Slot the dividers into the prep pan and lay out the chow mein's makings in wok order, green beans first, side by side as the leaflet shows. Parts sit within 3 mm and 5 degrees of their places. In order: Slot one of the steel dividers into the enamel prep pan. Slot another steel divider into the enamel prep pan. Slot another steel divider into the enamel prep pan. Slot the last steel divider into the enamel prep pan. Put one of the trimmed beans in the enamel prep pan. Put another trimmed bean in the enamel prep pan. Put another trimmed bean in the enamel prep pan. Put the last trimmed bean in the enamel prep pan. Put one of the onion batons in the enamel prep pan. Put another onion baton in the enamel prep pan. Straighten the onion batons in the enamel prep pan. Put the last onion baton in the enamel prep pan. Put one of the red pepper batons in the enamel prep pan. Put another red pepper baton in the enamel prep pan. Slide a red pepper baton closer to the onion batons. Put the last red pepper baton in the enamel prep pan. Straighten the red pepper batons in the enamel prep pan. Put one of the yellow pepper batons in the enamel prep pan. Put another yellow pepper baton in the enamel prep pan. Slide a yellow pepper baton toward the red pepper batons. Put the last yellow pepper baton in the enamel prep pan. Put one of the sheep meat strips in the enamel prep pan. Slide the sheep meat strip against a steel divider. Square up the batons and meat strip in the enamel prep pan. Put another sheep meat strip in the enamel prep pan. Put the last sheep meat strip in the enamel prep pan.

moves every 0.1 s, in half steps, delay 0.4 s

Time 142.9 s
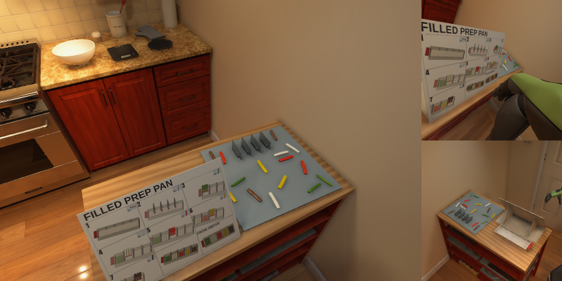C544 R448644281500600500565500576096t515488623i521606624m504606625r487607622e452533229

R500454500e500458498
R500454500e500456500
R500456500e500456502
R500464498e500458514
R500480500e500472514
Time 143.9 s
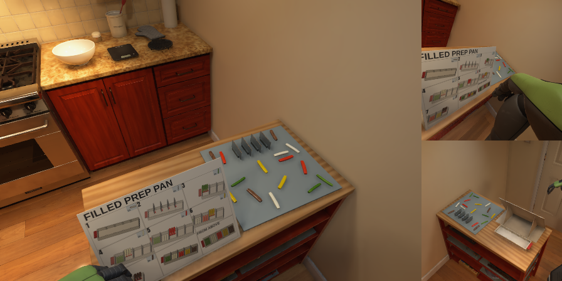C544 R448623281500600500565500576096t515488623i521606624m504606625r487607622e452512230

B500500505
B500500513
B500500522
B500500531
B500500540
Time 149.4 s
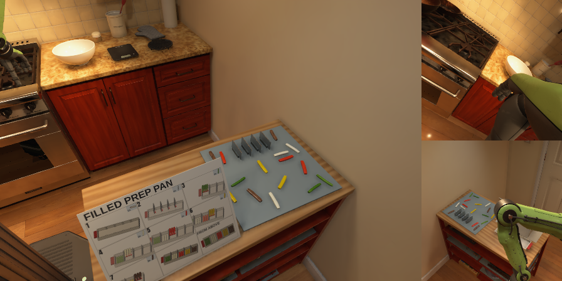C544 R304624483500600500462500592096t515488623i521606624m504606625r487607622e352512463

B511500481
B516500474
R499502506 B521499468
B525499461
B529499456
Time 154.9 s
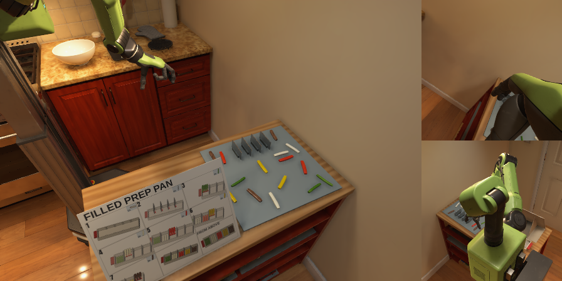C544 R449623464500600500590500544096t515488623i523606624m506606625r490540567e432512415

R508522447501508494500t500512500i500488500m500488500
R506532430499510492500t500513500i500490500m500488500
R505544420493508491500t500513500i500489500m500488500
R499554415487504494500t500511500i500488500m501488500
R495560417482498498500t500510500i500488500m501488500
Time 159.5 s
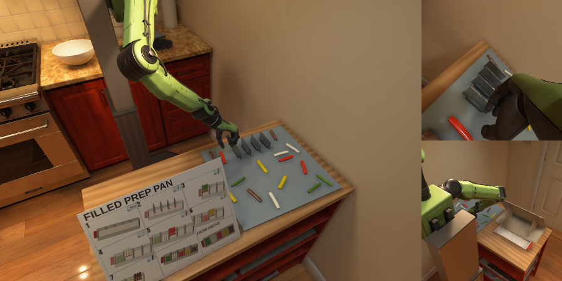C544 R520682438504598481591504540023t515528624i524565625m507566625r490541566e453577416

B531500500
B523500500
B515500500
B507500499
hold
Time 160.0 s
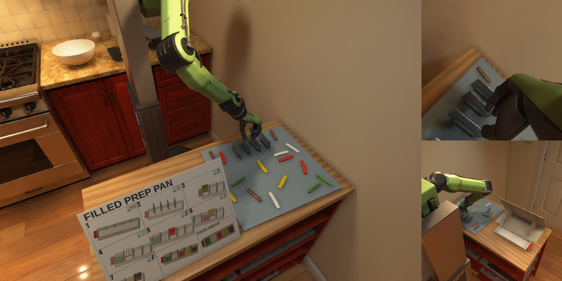C544 R545682449504598481592504540023t515528624i524565625m507566625r490541566e480577429

hold
hold
hold
hold
R504506502498500498500
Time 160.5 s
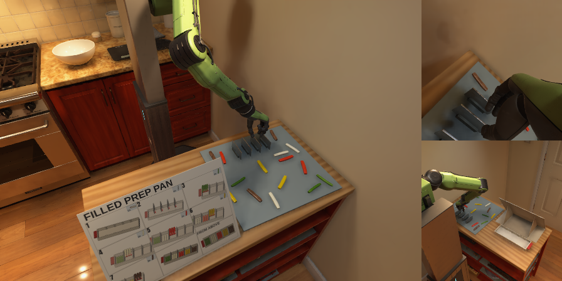C544 R550682452504598481592504540023t515528624i524565625m507566625r490541566e483577430

R504514502498500496500
R506524505497500494500
R509534509495500491500
R509540511495502493500
R507540511494502495500
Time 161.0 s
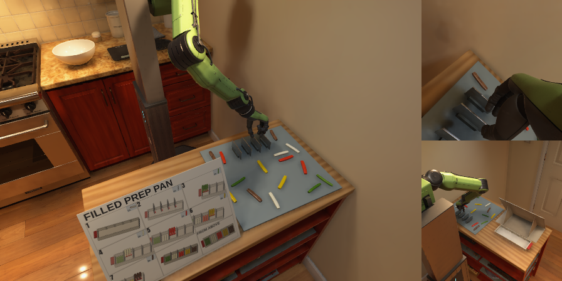C544 R550683452505598480592504540023t515528624i524565625m507566625r490541566e482580432

R503532506
R502524504498500498500
R502512502
R500504502
hold
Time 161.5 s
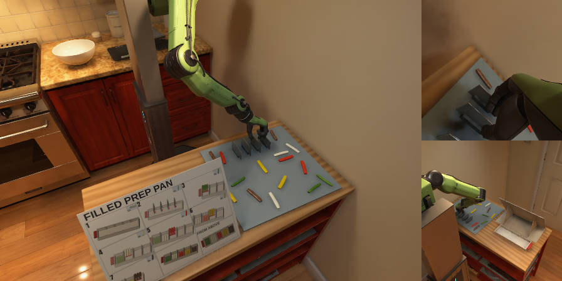C544 R552692454510597476592500539023t515528624i524565625m507566625r490541566e476594440

hold
Rt500504500i500497500m500495500
Rt500505500
Rt500505500i500496500m500494500
Rt500504500i500496501m500494500
Rt500504500i500496500m500494500
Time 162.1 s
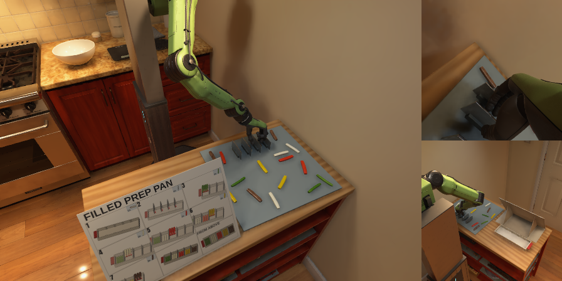C544 R552695454511596476592500539021t515528624i524565625m507565626r490541566e476595442

Rt500504500i500495500m500494500
Rt500504500i500494500m500494500
Rt500504500m500495500
Rt500505500i500494500
Rt500502499i499498499m500498499
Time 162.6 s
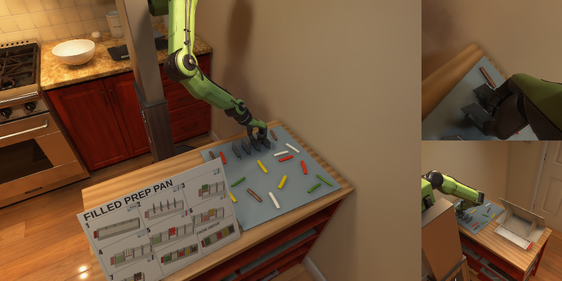C544 R552695454511596476592500539006t515535624i524559625m507555626r490541566e476595442

Rt500506497i499498498m499496497r500500498
Rt501508497i499498499m499495497r500500497
R500498500t501509497m499495497
R500488498r500500497
R502476498500498502500i500498499r500500497
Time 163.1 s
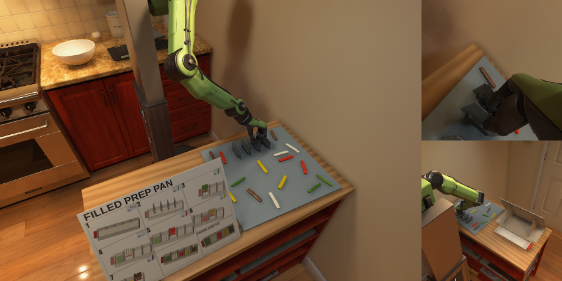C544 R552695454511596476592500539000t515537624i523553625m507552626r490541566e476595442

R502460498502498502500t500508498
R500446496504498504500r500500497
R499438494505498509500
R497440488505498511500
R495462471507496511500i499497499m500495498r500501498
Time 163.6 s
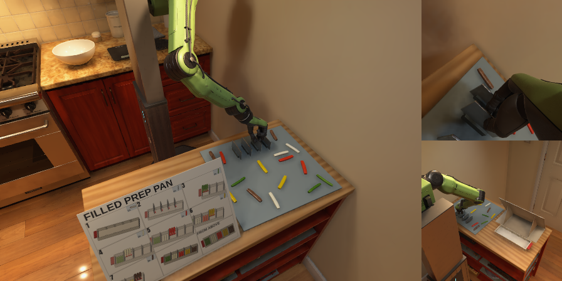C544 R553690453510597476592500540000t515538624i524553625m506552625r490541561e478590438

R495484455509494509500
R495492453509494507500
R496496461508496505500r500501499
R497498472506498503500
R496498481504500502500
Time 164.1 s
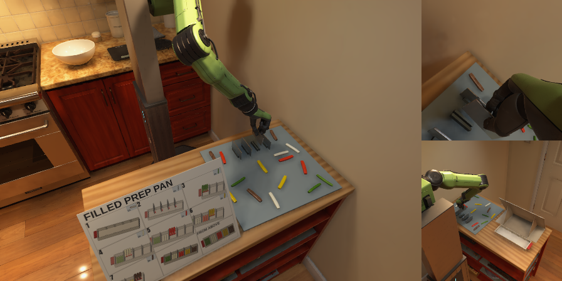C544 R552678447502598482590506543000t515539624i524554625m507552626r490541558e489570428

R499498492
R500498498
hold
hold
R498500500
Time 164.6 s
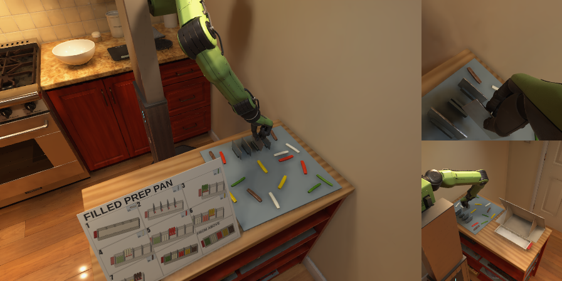C544 R551678440499599487589507545000t515538624i524554625m507552626r490542557e492567427

B496500501
B490500501
B482500500
B474500499
B467500499
B461500499
B455500499
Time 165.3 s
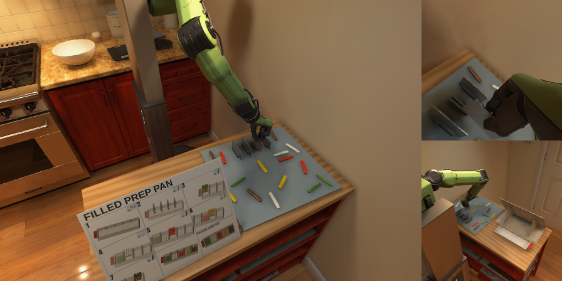C544 R549678440499599487589507545000t515538624i524554625m507552626r490542557e488567425

B450500500
B445500500
B440500500
B436500499
B433500499
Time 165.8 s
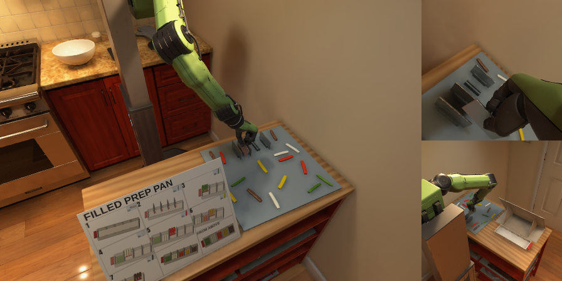C544 R529678430499599487589507545000t515538624i524554625m507552626r490542557e468567416

B431500500
B430500500
B429500500
B429500500
B430500500
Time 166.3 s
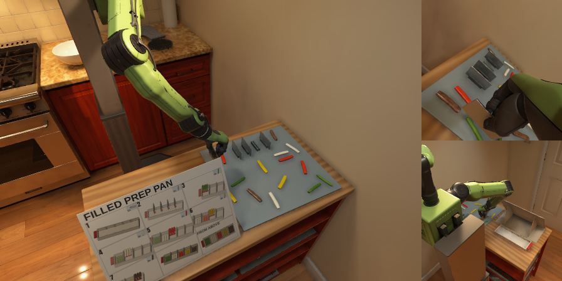C544 R498678415499599487589507545000t515538624i524554625m507552626r490542557e436567400

B432500499
B434500499
B438500500
B442500500
B447500500
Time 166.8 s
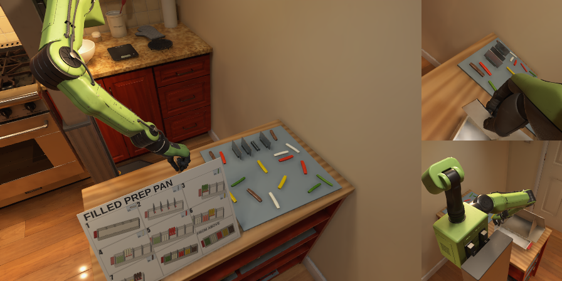C544 R463678398499599487589507545000t515538624i524554625m507552626r490542557e401567384

B452500500
Rt499507497i500498499 B458500500
B464500500
B471500500
B478500500
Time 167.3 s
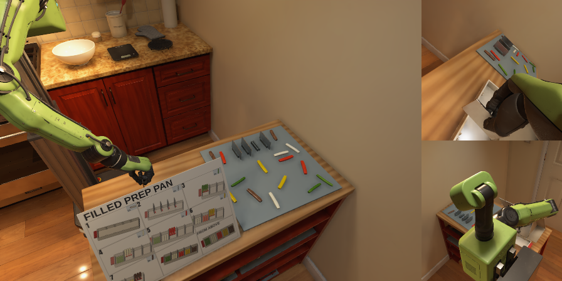C544 R433678385499599487589506545000t515538624i524554625m507552626r490542557e372567370

B485500500
B492500500
hold
hold
hold
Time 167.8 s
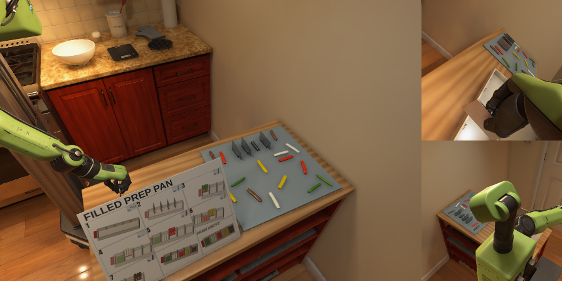C544 R418678377499599487589506545000t515538624i524554625m507551626r490542557e359567364

hold
hold
R503500494500498498500
R509500489502496496500
R514500483503494492500
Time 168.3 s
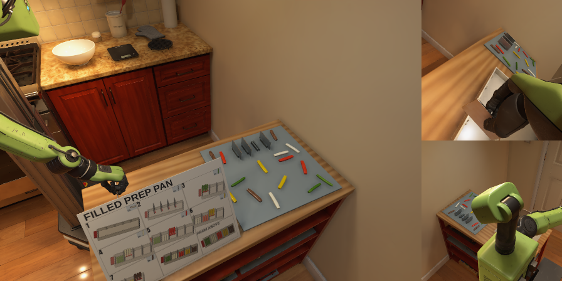C544 R417678377499599487589507545000t515538624i524554625m507551626r490542557e358567364

R517500478503492490500
R515500475503492490500
R511500477503492490500
R510500485503494492500
R507498491501496494500
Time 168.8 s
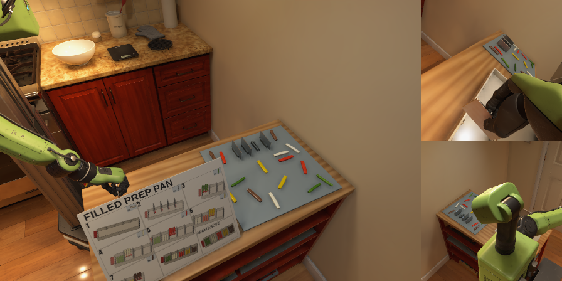C544 R420678374503599489588502548000t515538624i524554625m507551626r490542557e358569364

hold
hold
R500500500
hold
hold
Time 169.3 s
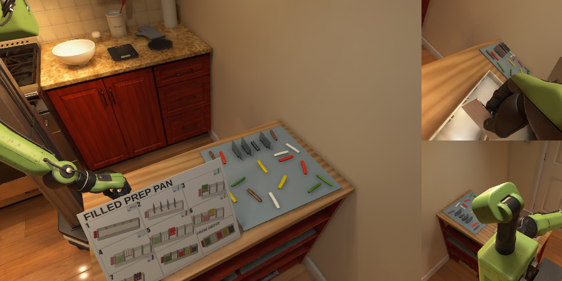C544 R423678370511599492584495553000t515538624i524554625m507551626r490542557e357572365

R500510502e500510500
R500526502e500526500
R500536500e500538500
R502536500e502538500
R502528500e502530500
hold
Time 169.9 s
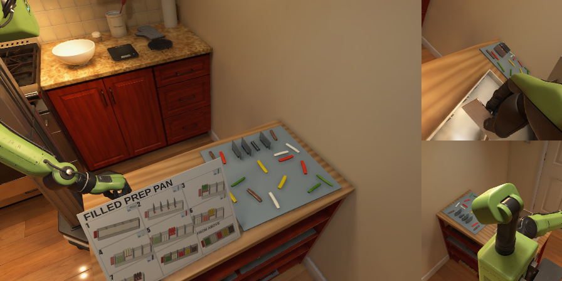C544 R423680370511599491585495553000t515538624i524554625m507551626r490542557e357575365

hold
hold
hold
Rm499494497
hold
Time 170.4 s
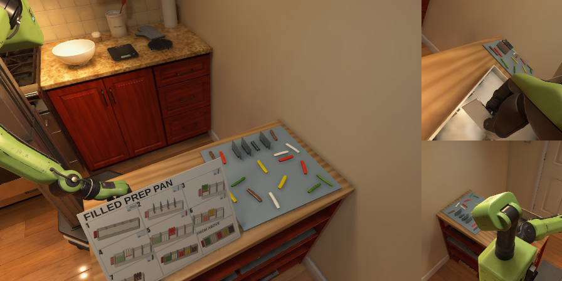C544 R423686369511599491585495553000t515538624i524554625m507551626r490542557e357581365

R500504500500498498500
R498506502500498496500
R498510502498500496500
R498512502496500498500
R500508500496500498500
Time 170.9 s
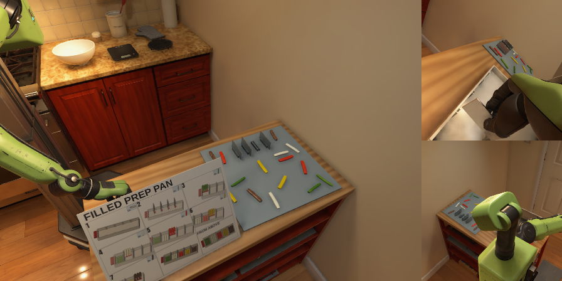C544 R423687369512599491584495554000t515538624i524554625m506551625r490542557e356581366

R502504498496500498500
R502500498
hold
hold
hold
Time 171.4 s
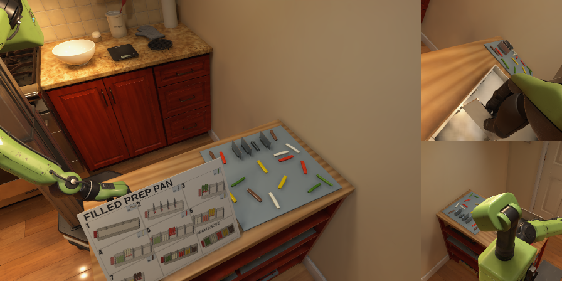C544 R423689369515598489584494554000t515538624i524554625m506551625r490542557e355584367

R500506500
R500518500e498520502
R500530500e498532500
R500534498e500534500
R500524498e500524500
hold
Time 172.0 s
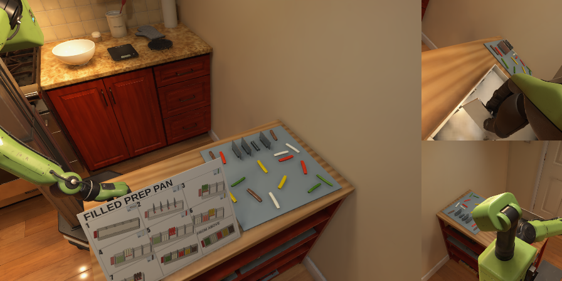C544 R423690369515598489584493554000t515538624i524554625m506551625r490542557e355586367

hold
hold
hold
Rt499504499i500499500m500497499
Rt500501500i500499500m500499500
